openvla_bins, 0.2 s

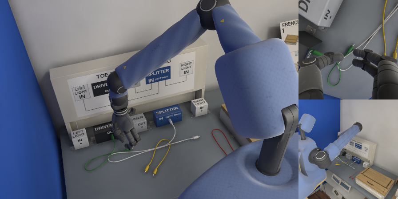R -109 202 1324, 7 81 58, 75 34 -57, 23, tips 0 -23 158, 15 22 160, -15 22 160. Base. Camera 1030, -6 -78 -63

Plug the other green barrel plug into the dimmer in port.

127 129 129 123 86 98 39 128 128 128 128 128 128 128 128 128 128 128 128
